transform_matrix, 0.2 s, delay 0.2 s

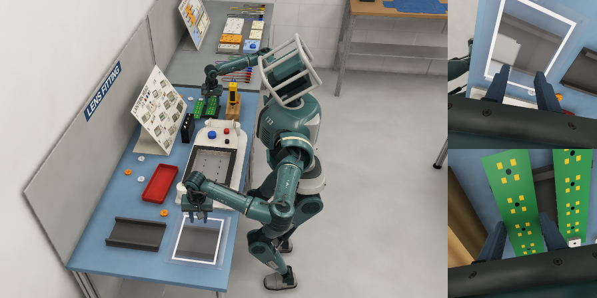R 386 -460 57, 1 0 -100, 99 -14 1, 49. L 399 422 173, 1 -1 -100, 100 -1 1, 38. Base. Camera 265 1319 1364, 3 -73 -68, -100 -2 -2
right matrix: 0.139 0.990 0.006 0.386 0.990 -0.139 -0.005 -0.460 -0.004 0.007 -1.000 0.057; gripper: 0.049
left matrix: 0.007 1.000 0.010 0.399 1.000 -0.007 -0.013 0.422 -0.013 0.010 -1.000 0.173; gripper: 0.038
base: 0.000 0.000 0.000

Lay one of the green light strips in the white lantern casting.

right matrix: 0.139 0.990 0.004 0.387 0.990 -0.139 -0.004 -0.429 -0.004 0.005 -1.000 0.144; gripper: 0.039
